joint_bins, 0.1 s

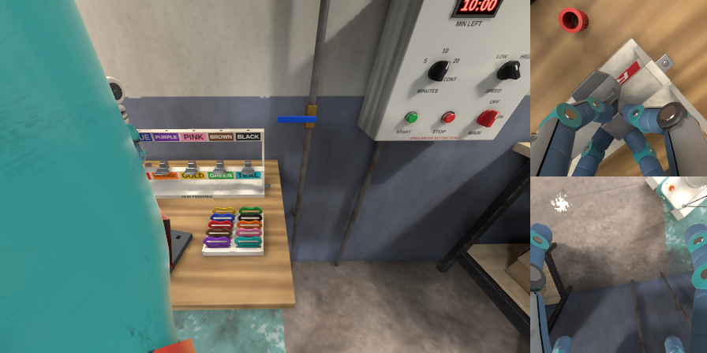R joints 86 42 -48 71 85 -115 -44, 537 -219 520, 0 0 -100, 0 100 0, 126, tips 0 -73 123, 72 0 123, 0 72 123, -72 0 123. L joints -33 60 24 70 71 -72 -74, 98 754 133, 0 2 -100, -83 55 1, 13, tips 0 12 122, 13 0 122, 0 -14 122, -14 0 122. Torso joints 663. Base. Head 55 35. Camera 126 72 455, 47 67 -57, 82 -57 0

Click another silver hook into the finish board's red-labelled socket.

128 127 128 127 128 128 128 255 128 128 128 128 128 128 128 128 128 128 128 128 131 127 126 124 127 129 126 1 128 128 128 128 128 129 128 128 127 128 128 129 128 128 128 128 128 128
